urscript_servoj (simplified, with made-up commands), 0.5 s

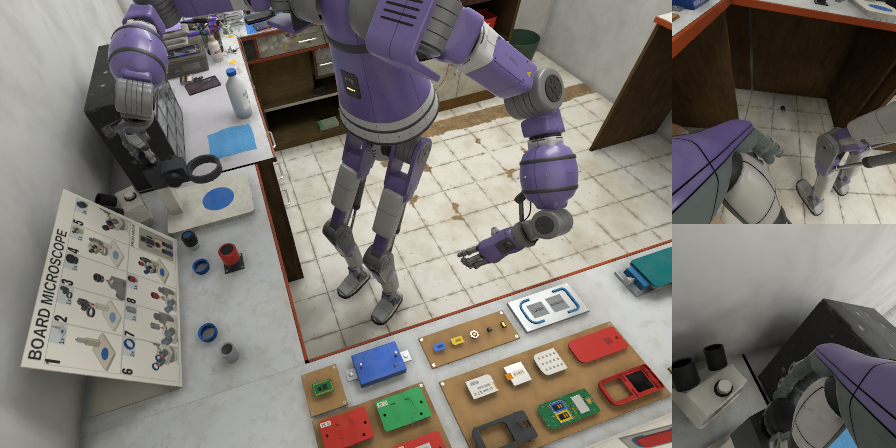R joints 105 52 -106 101 61 -101 137, 471 -335 984, 1 0 -100, 6 -100 0, 32, tips 10 23 124, 25 69 125, 7 72 125, -10 43 56. L joints -36 28 28 72 97 -68 -66, -30 380 701, -40 -50 -77, -92 25 32, 96, tips 15 12 123, 21 -106 124, 4 -106 125, -13 -107 122. Torso joints 501. Base. Camera 659 579 1584, -43 -48 -77, -68 73 -8
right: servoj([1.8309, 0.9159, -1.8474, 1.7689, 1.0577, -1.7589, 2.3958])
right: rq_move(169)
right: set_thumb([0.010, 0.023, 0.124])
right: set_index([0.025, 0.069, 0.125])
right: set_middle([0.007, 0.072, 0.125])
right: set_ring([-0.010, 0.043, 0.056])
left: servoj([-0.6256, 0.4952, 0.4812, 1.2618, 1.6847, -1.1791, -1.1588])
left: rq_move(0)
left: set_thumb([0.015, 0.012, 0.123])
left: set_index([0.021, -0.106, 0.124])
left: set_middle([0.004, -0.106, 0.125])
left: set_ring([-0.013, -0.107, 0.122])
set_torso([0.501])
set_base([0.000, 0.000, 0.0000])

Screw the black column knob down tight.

right: servoj([1.8678, 0.9302, -1.8189, 1.7898, 1.0852, -1.8080, 2.3751])
right: rq_move(128)
right: set_thumb([0.013, 0.013, 0.124])
right: set_index([0.024, 0.080, 0.126])
right: set_middle([0.007, 0.082, 0.125])
right: set_ring([-0.010, 0.042, 0.059])
left: servoj([-0.6255, 0.4951, 0.4814, 1.2606, 1.6852, -1.1795, -1.1600])
set_base([0.000, 0.000, 0.0003])
